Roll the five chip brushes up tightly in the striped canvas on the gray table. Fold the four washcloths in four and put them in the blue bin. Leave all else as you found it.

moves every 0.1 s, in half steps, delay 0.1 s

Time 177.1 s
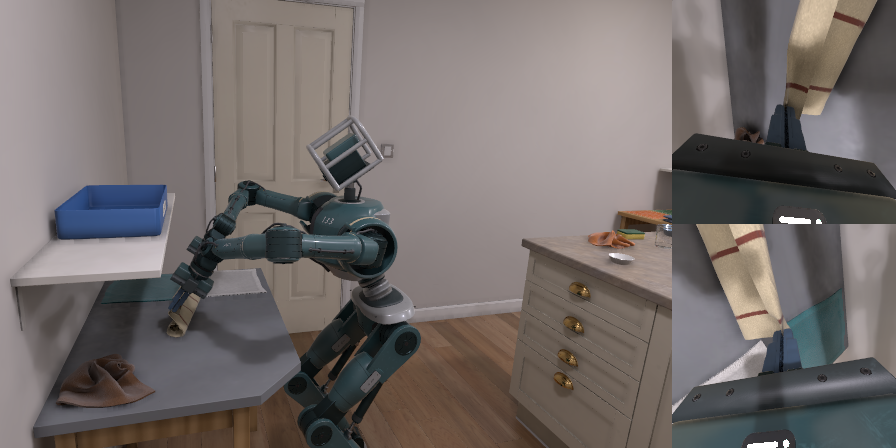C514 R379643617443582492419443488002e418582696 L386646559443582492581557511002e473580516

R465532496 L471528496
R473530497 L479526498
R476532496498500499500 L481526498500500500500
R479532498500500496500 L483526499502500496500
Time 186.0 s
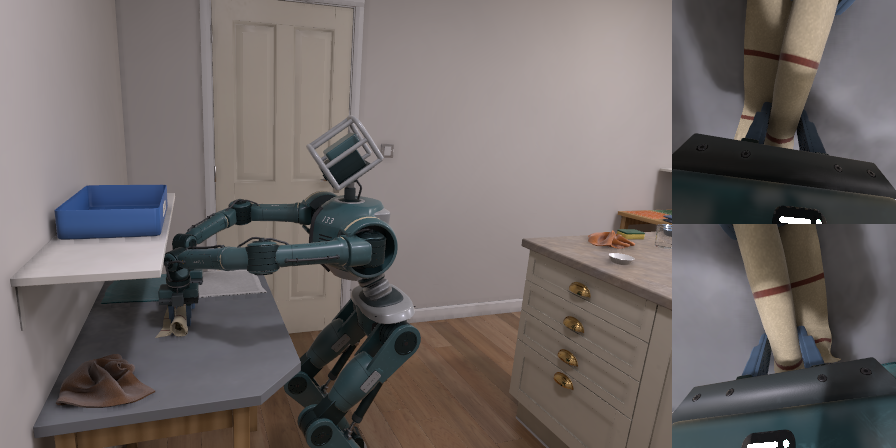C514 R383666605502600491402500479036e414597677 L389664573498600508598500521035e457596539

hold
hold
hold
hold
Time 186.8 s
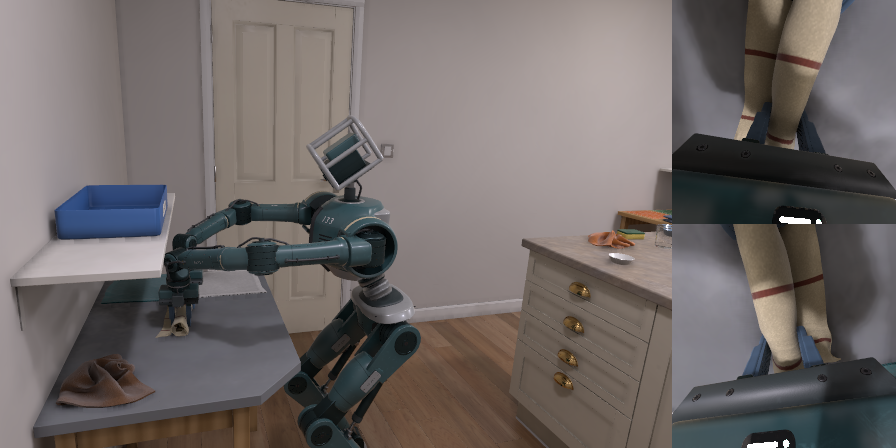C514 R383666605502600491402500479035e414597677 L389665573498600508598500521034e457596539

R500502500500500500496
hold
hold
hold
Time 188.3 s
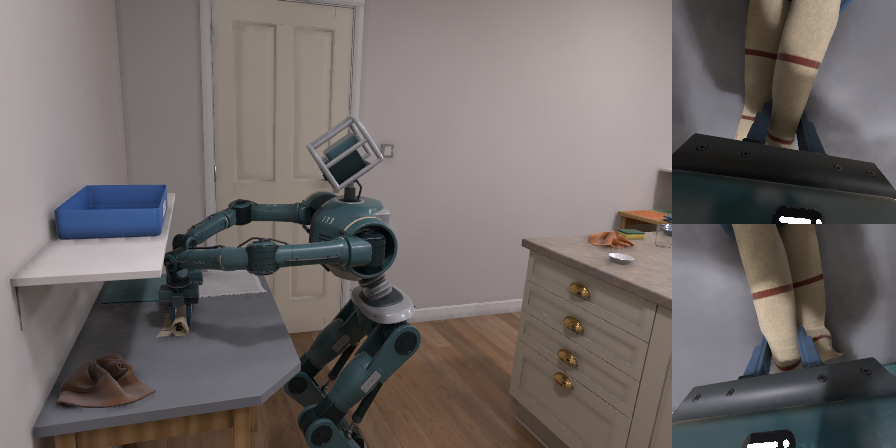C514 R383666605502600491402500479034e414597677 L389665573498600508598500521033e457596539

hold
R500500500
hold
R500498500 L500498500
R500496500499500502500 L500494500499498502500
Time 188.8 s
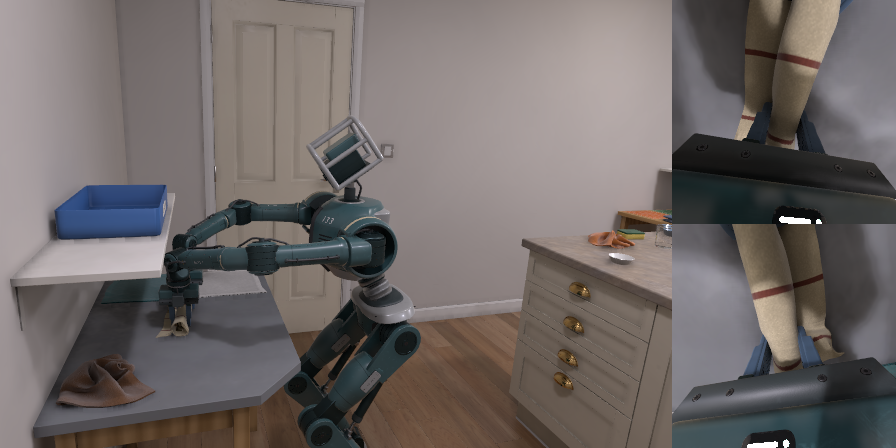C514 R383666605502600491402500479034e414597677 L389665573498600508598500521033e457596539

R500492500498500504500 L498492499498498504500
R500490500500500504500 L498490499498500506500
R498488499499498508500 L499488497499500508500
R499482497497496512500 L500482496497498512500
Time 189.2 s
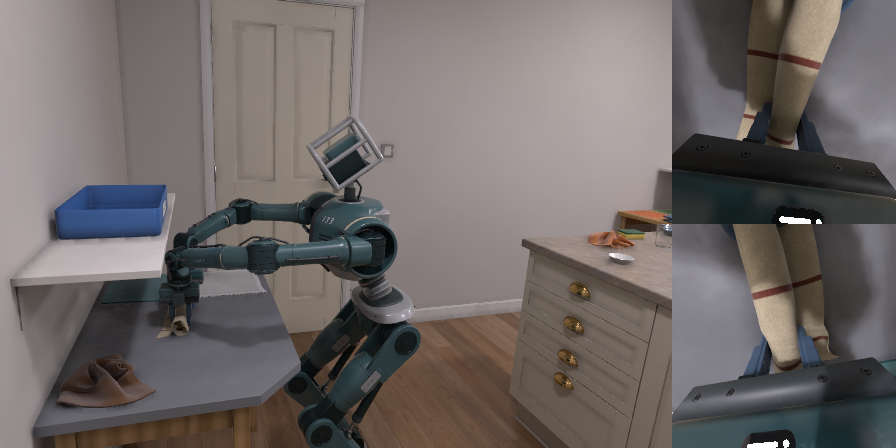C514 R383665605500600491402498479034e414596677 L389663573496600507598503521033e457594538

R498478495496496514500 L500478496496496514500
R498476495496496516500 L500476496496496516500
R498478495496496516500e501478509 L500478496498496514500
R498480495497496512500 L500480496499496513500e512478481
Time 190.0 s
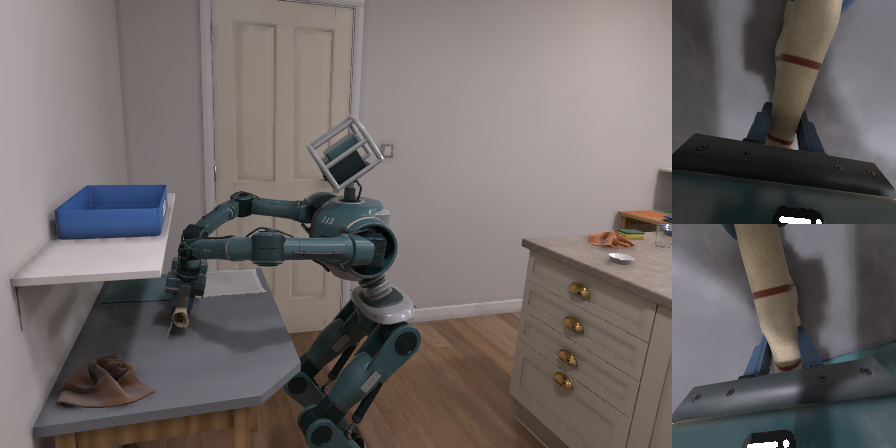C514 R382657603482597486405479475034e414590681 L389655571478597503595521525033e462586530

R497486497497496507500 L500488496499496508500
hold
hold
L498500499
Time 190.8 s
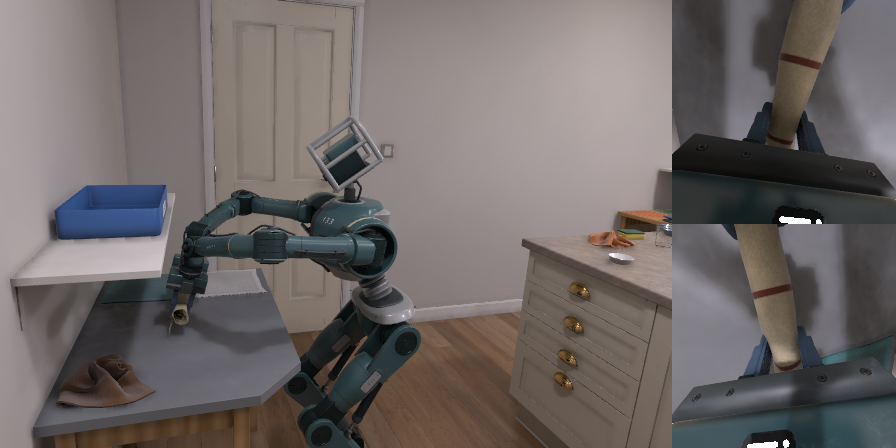C514 R381654602478596484407474474034e415589682 L389653571473596502593526526033e463584528

hold
hold
hold
hold
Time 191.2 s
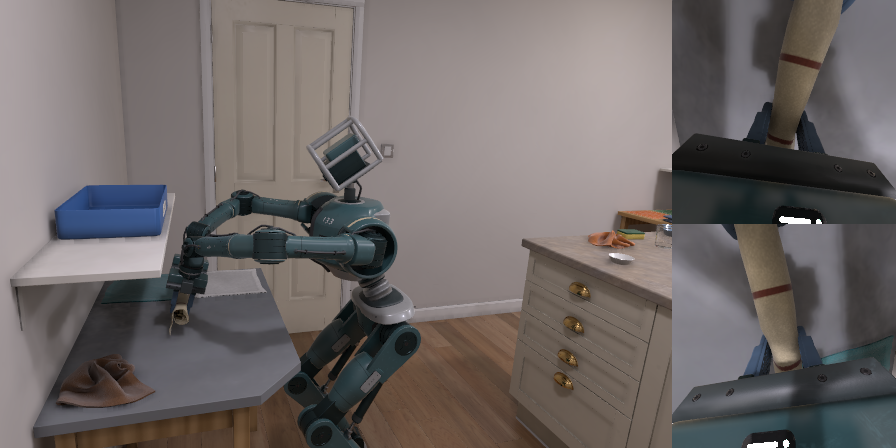C514 R381654602478596484407474474034e415589682 L389653570473596502593526526033e463584528

hold
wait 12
R497504497 L497504497
R494510493501498498500 L496508494501498498500
R492512492 L496512494
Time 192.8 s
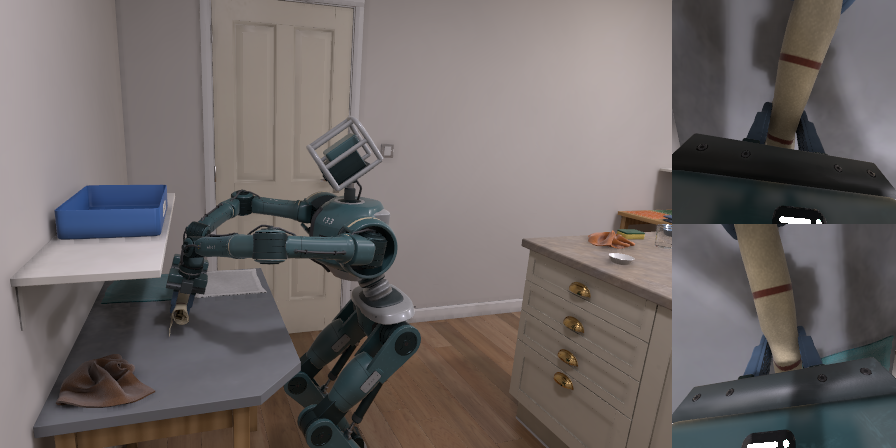C514 R381654602478596484407474474034e415589682 L388653570473596501593526526033e463584528

R492512494501496498500 L493512495501496498500
R485514494502498496500 L487514495500498496500
R479518493 L478518495
R475520494502500496500 L474520495502500496500
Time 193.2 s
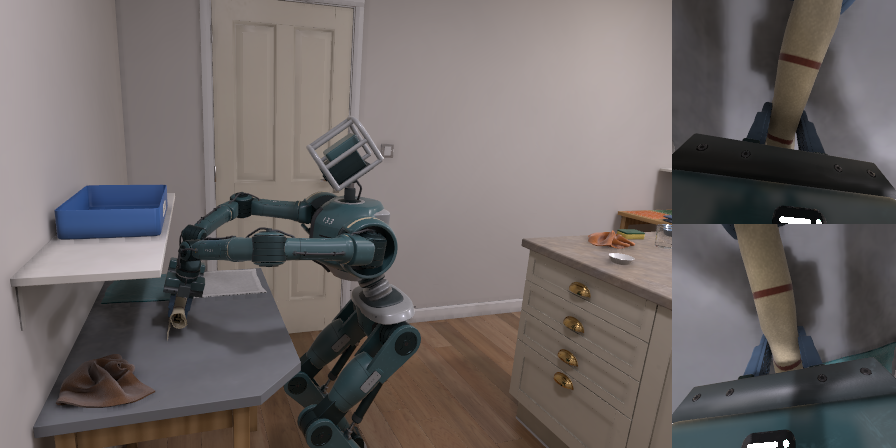C514 R379657600480597485407477472034e414591679 L387656569475597501593524528033e462587530

R472520495502498496500 L472520495502500494500
R472518495501500494500 L472520495503500493500
R472518495501500492500 L472520495503498493500
R475516494502500494500 L474516495501500494500
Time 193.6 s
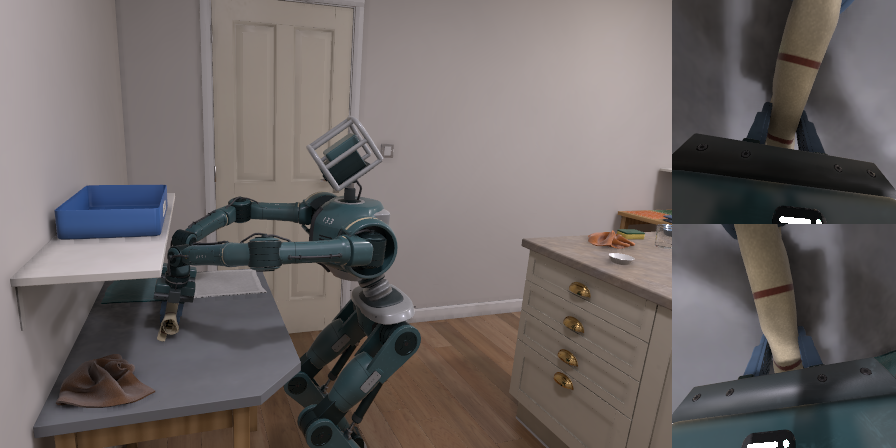C514 R373661599484598486406481472034e414595674 L381660568479598503594519528033e459592535

R476514494502500496500 L478514495500500496500
R484510496 L486510498502500496500
R491506496501500498500 L490506498
R494504498 L496506500501500498500
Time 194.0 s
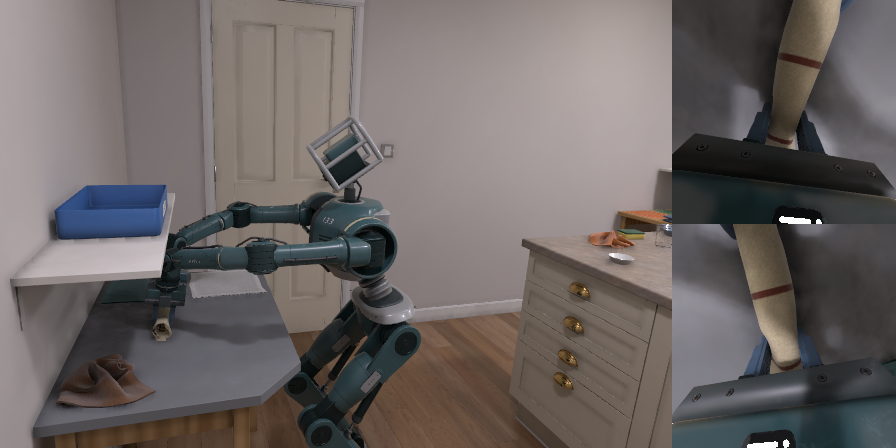C514 R368665598488598487405485472033e414598668 L376663566483598504595515529033e456596542

R496502498501498498500 L497504501501500498500
R500502500501498498500 L501504503
hold
hold
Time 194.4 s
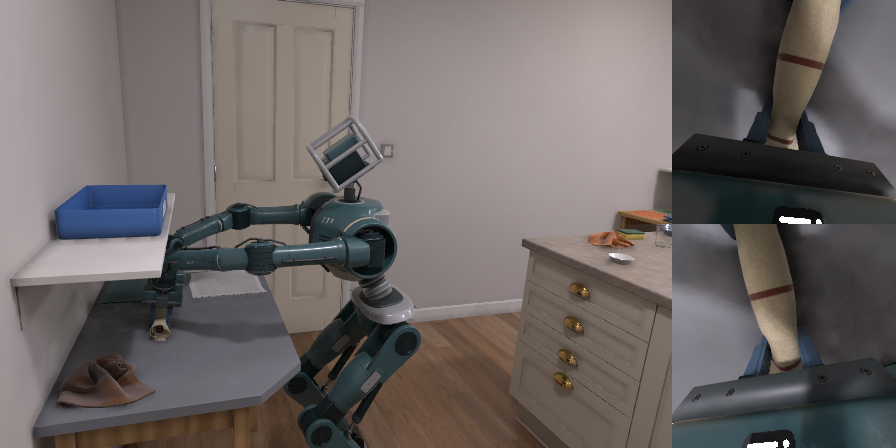C514 R366665598489599487405486471033e415598666 L374664566484599504595514529033e455598545

L504502502
hold
hold
hold
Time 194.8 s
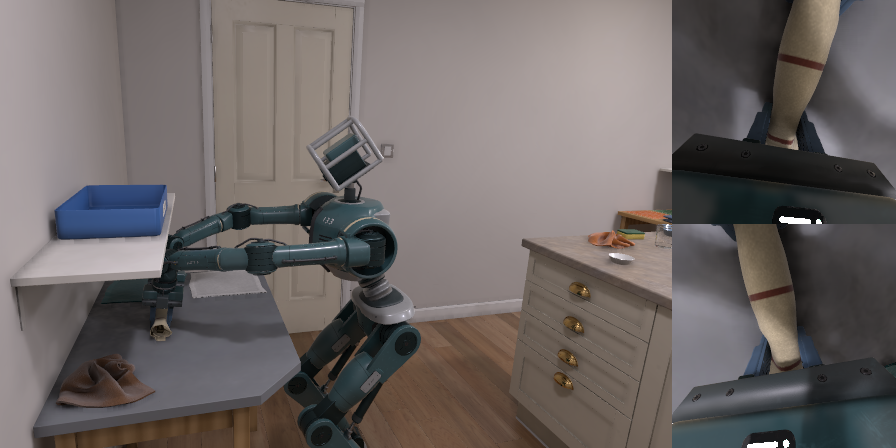C514 R367665598489599488405486471033e415598666 L375664566484599504595514529033e455598545

hold
hold
hold
hold
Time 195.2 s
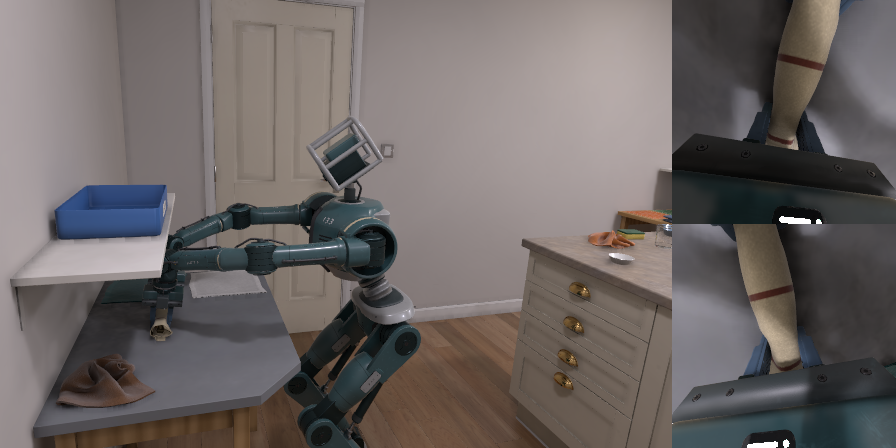C514 R367665598489599488405486471033e415598666 L375664566484599504595514529033e455598545

hold
hold
hold
hold
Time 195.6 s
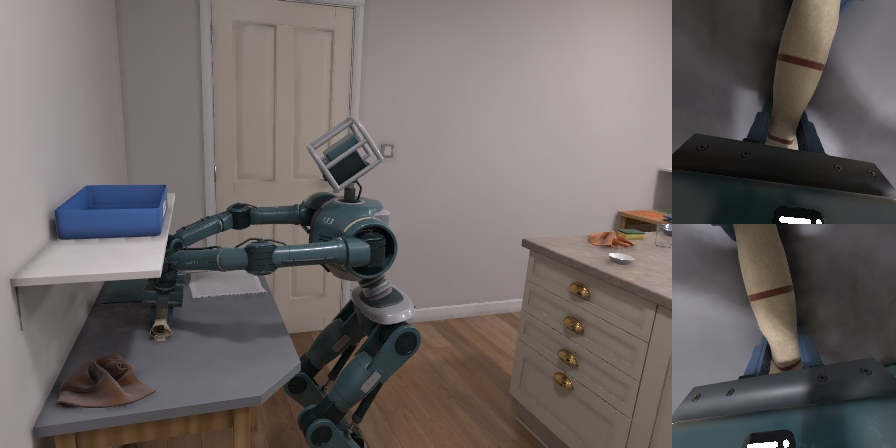C514 R367665598489599488405486471033e415598666 L375664566484599504595514529033e455598545

hold
hold
hold
hold
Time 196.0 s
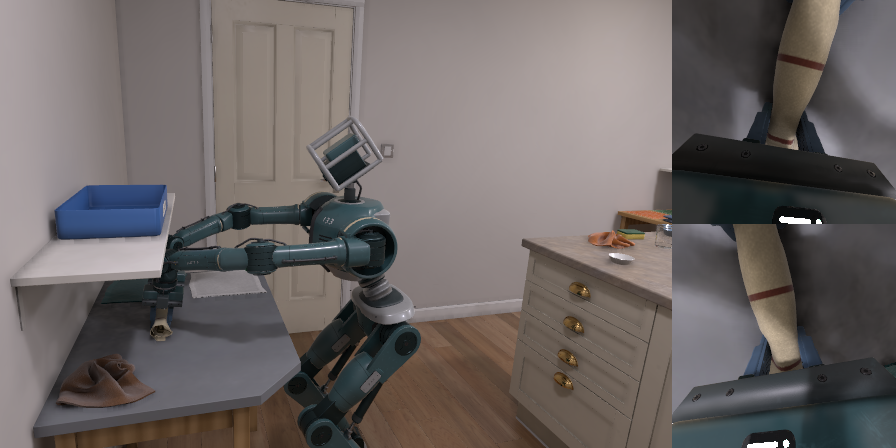C514 R367665598489599488405486471033e415598666 L375664566484599504595514529033e455598545

hold
hold
hold
hold
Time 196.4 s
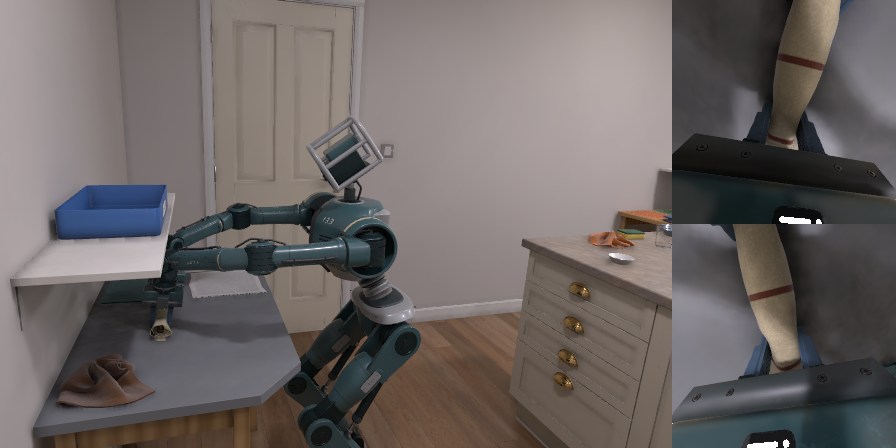C514 R367665598489599488405486471033e415598666 L375664566484599504595514529033e455598545

hold
hold
hold
hold
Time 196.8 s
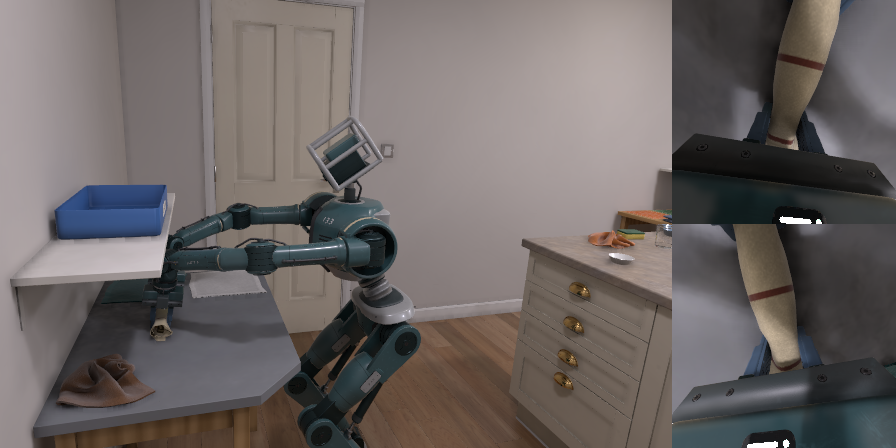C514 R367665598489599488405486471033e415598666 L375664566484599504595514529033e455598545

hold
hold
hold
hold
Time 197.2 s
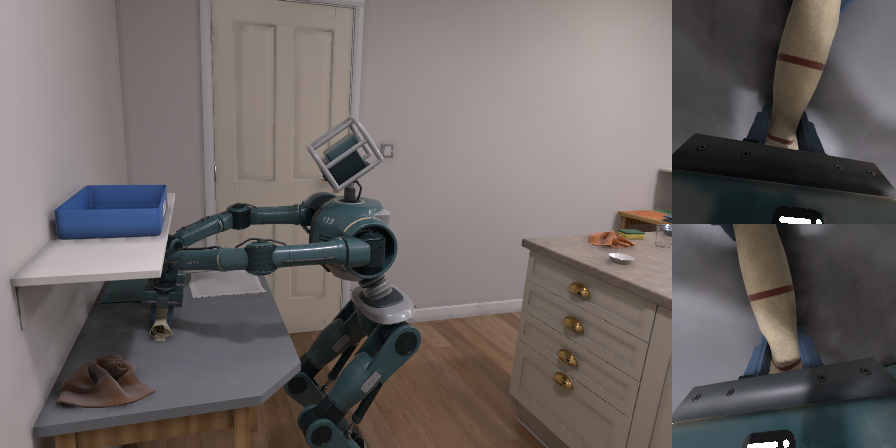C514 R367665598489599488405486471033e415598666 L375664566484599504595514529033e455598545

hold
hold
hold
hold
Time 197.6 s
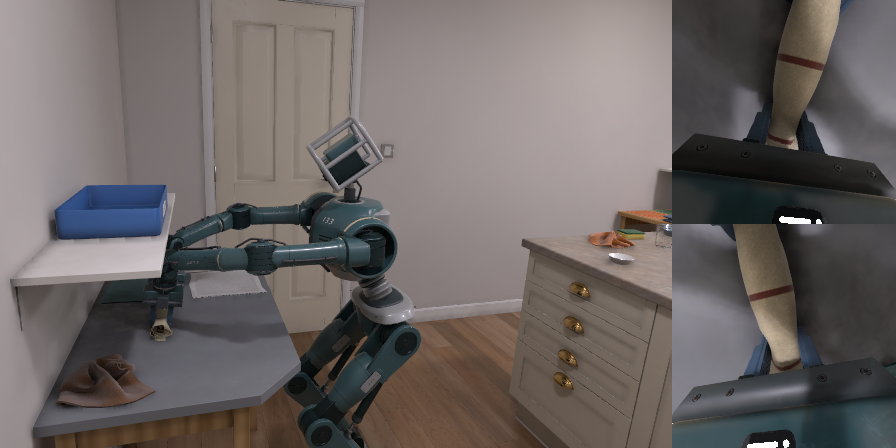C514 R367665598489599488405486471033e415598666 L375664566484599504595514529033e455598545

hold
hold
hold
hold
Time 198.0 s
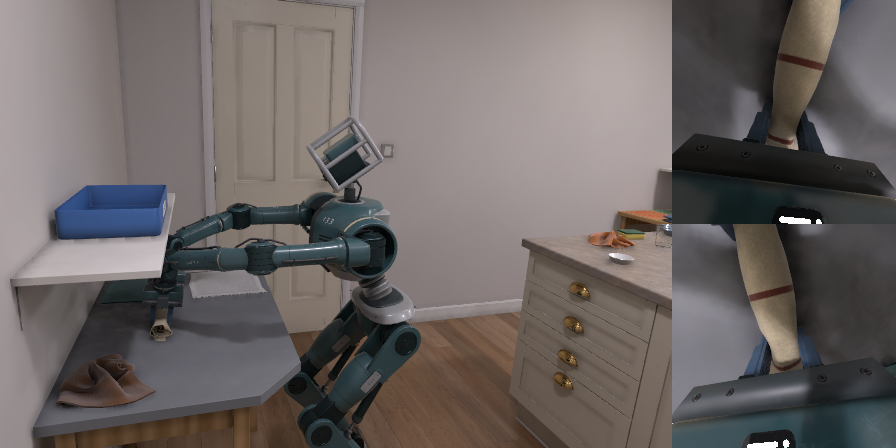C514 R367665598489599488405486471033e415598666 L375664566484599504595514529033e455598545

hold
hold
hold
hold
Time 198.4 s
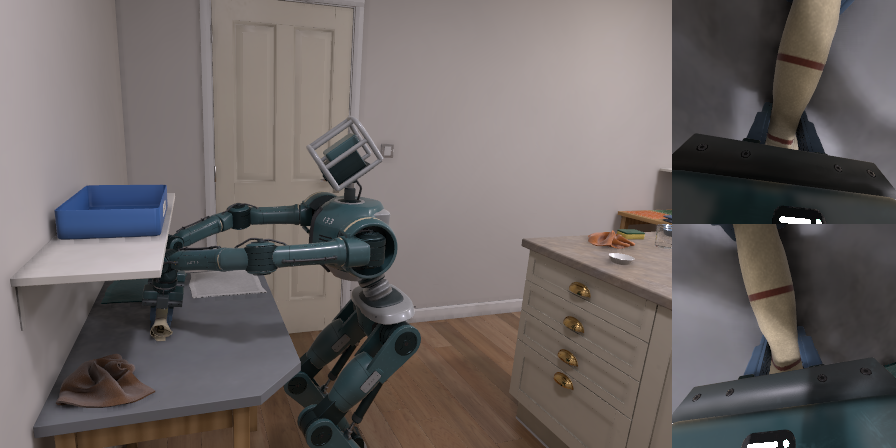C514 R367665598489599488405486471033e415598666 L375664566484599504595514529033e455598545

hold
hold
hold
hold
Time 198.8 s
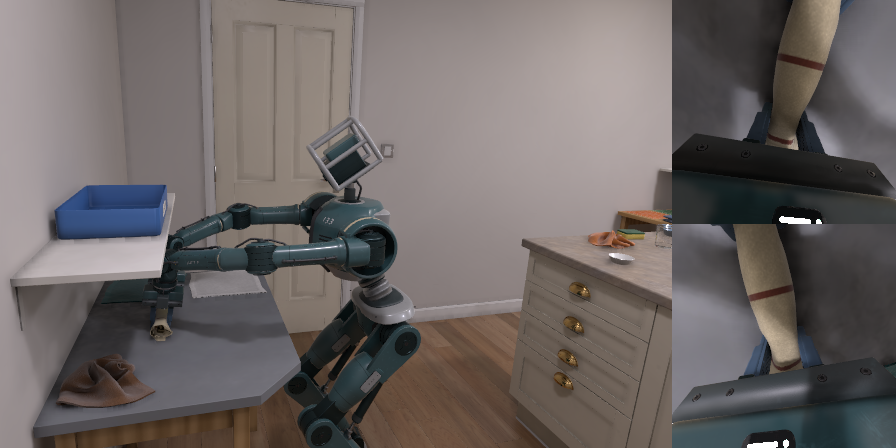C514 R367665598489599488405486471033e415598666 L375664566484599504595514529033e455598545

hold
hold
hold
hold
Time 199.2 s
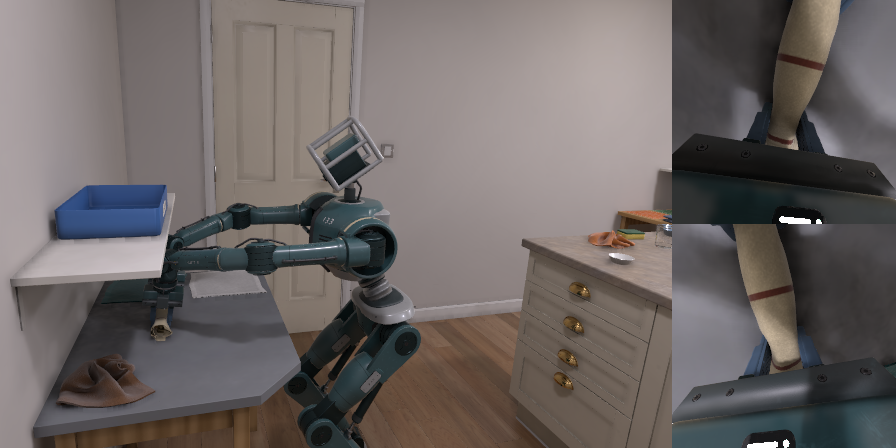C514 R367665598489599488405486471033e415598666 L375664566484599504595514529033e455598545

hold
hold
hold
hold
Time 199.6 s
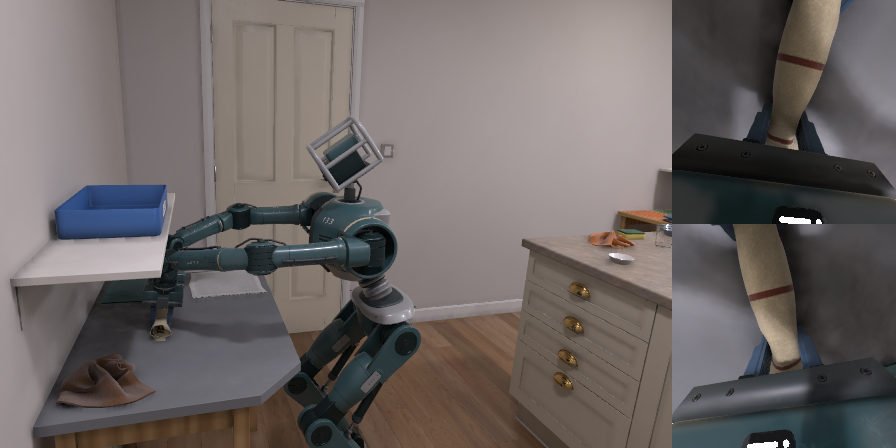C514 R367665598489599488405486471033e415598666 L375664566484599504595514529033e455598545

hold
hold
hold
hold
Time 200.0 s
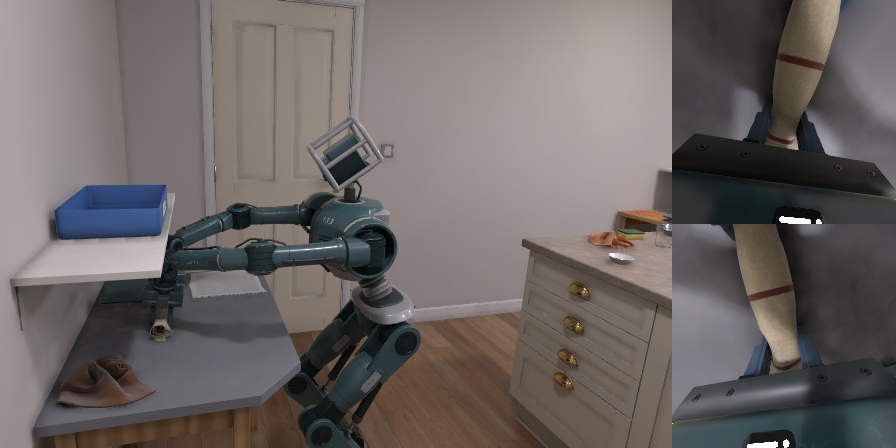C514 R367665598489599488405486471033e415598666 L375664566484599504595514529033e455598545

hold
hold
hold
hold
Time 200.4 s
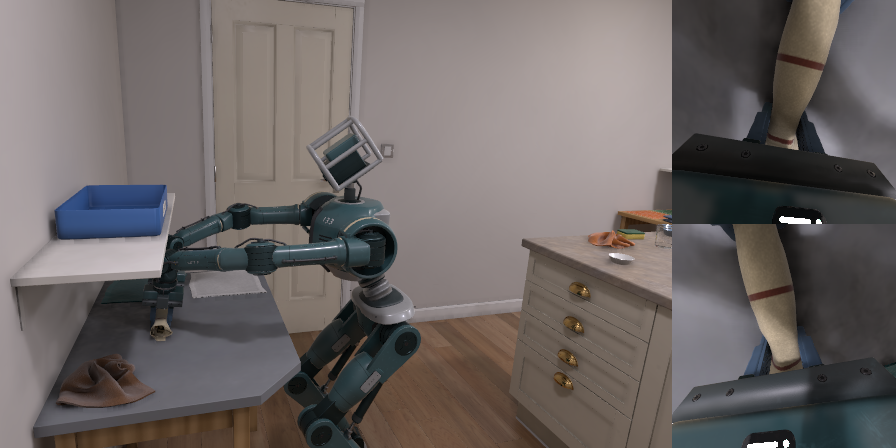C514 R367665598489599488405486471033e415598666 L375664566484599504595514529033e455598545

hold
hold
hold
hold
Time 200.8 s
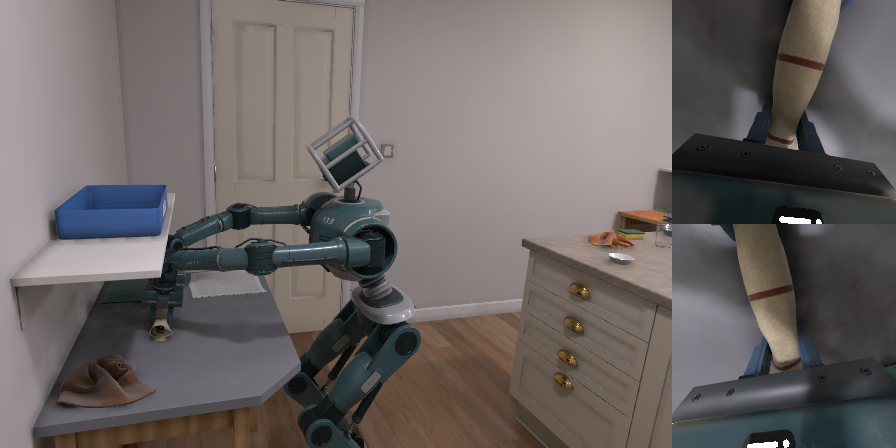C514 R367665598489599488405486471033e415598666 L375664566484599504595514529033e455598545

hold
hold
hold
hold
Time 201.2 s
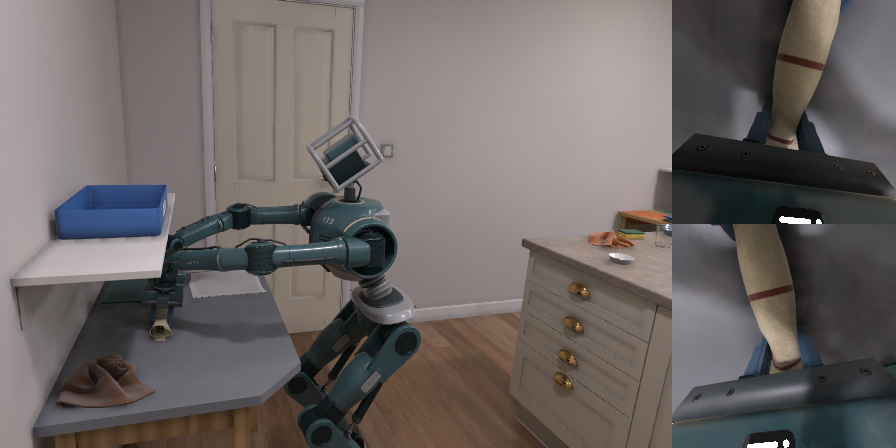C514 R367665598489599488405486471033e415598666 L375664566484599504595514529033e455598545

hold
hold
hold
hold
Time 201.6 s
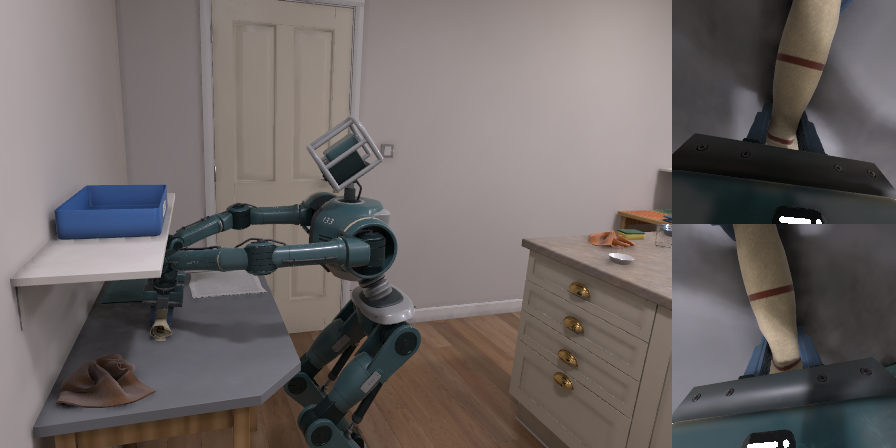C514 R367665598489599488405486471033e415598666 L375664566484599504595514529033e455598545

hold
hold
hold
hold
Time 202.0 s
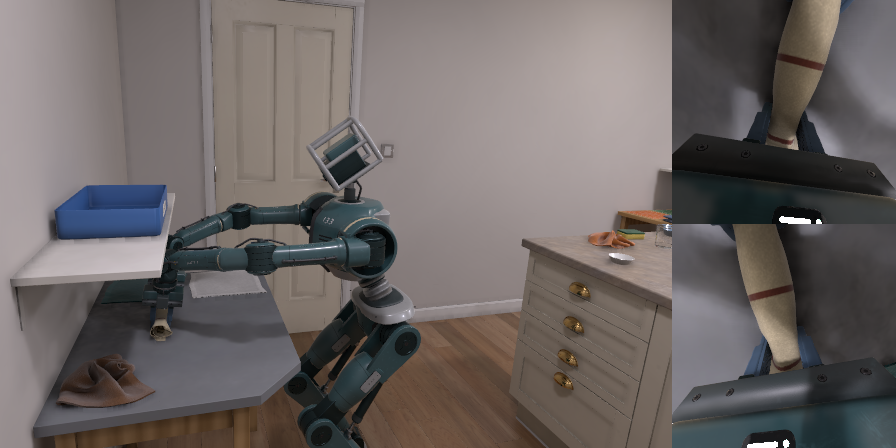C514 R367665598489599488405486471033e415598666 L375664566484599504595514529033e455598545

hold
hold
hold
hold
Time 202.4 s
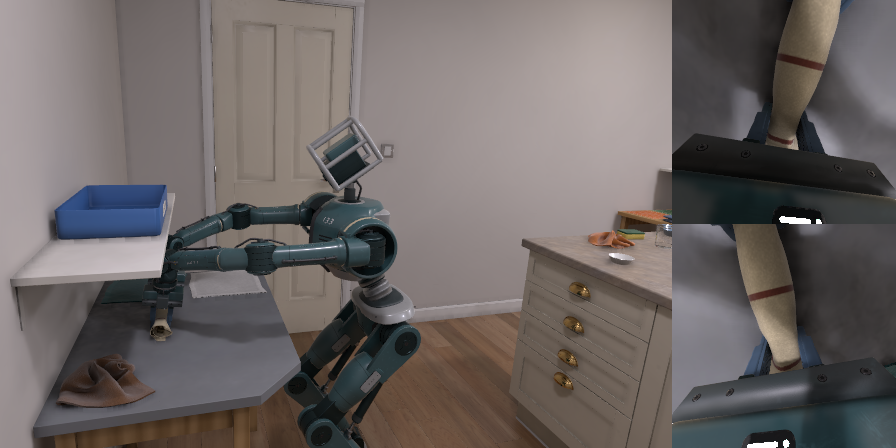C514 R367665598489599488405486471033e415598666 L375664566484599504595514529033e455598545

hold
hold
hold
hold
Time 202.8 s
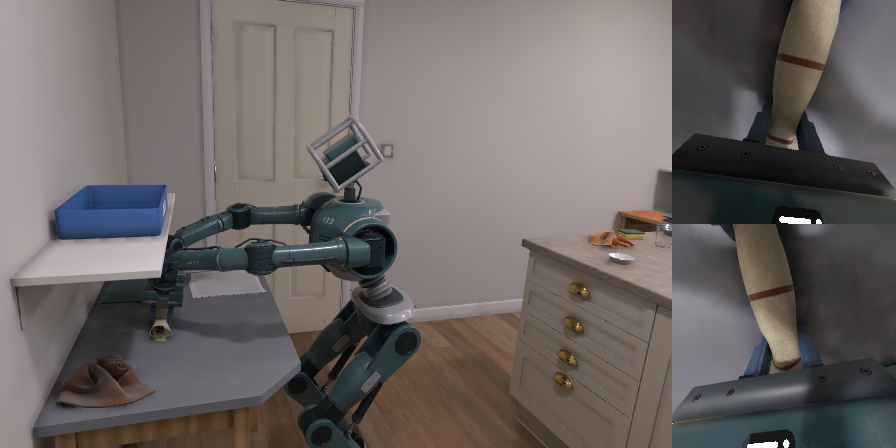C514 R367665598489599488405486471033e415598666 L375664566484599504595514529033e455598545

hold
hold
hold
hold
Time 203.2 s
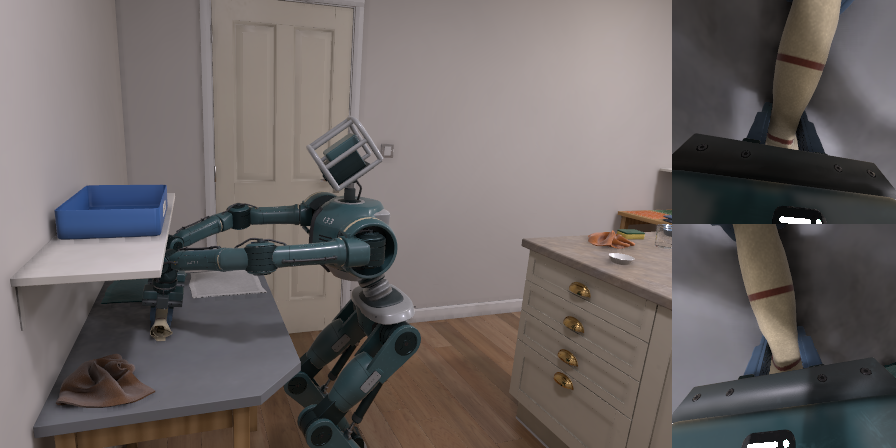C514 R367665598489599488405486471033e415598666 L375664566484599504595514529033e455598545

hold
hold
hold
hold
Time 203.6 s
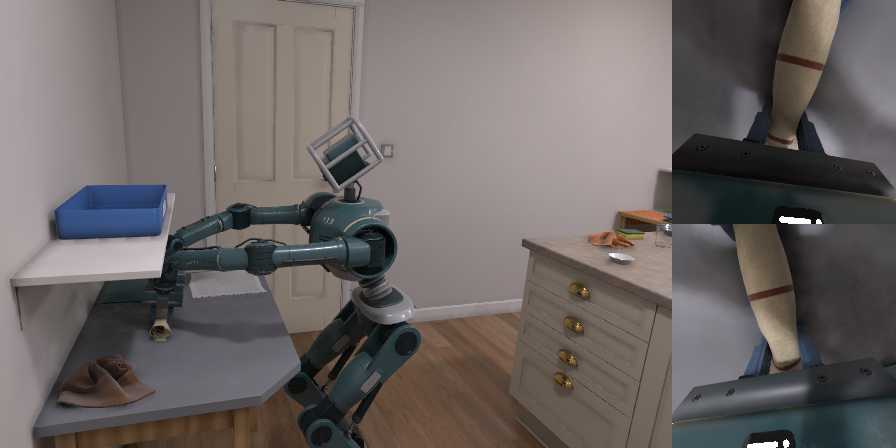C514 R367665598489599488405486471033e415598666 L375664566484599504595514529033e455598545

hold
hold
hold
hold
